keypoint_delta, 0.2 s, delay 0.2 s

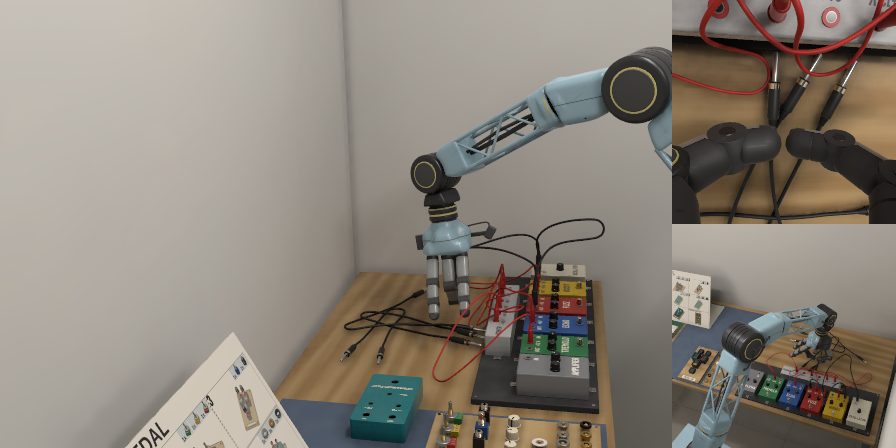R 221 655 1684, 12 98 -16, -25 -13 -96, 3, tips 0 -14 157, 30 117 163, 0 11 159, -30 118 162. Base. Camera 722, -1 27 96, 100 5 0

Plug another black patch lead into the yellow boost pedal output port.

R501528507493502497491499489t500499500i500507493m500502501r500507495 B500500500
